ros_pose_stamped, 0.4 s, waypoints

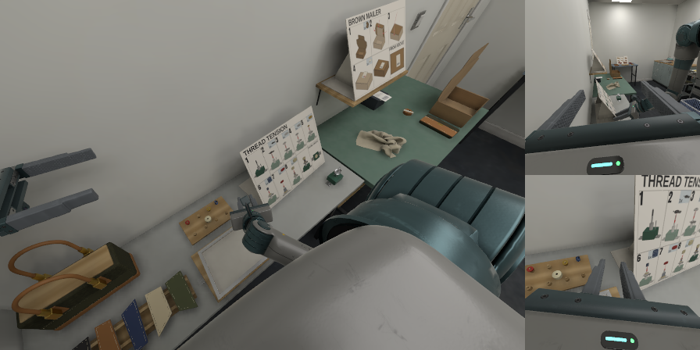R 473 -255 131, 74 -33 -58, -40 -91 1, 34. L 539 66 491, -15 -99 -7, -98 14 12, 128. Camera 111 -46 832, 47 -38 -80, -63 -78 0
right_pose: {position: {x: 0.4735, y: -0.2555, z: 0.1313}, orientation: {x: 0.870, y: -0.182, z: 0.448, w: 0.097}}
right_gripper: {position: 0.0339}
left_pose: {position: {x: 0.5390, y: 0.0659, z: 0.4911}, orientation: {x: 0.509, y: -0.526, z: 0.414, w: 0.542}}
left_gripper: {position: 0.1280}

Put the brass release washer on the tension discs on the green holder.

right_pose: {position: {x: 0.5829, y: -0.1452, z: 0.0741}, orientation: {x: 0.890, y: -0.012, z: 0.456, w: 0.005}}
left_pose: {position: {x: 0.5390, y: 0.0658, z: 0.4912}, orientation: {x: 0.508, y: -0.526, z: 0.415, w: 0.541}}
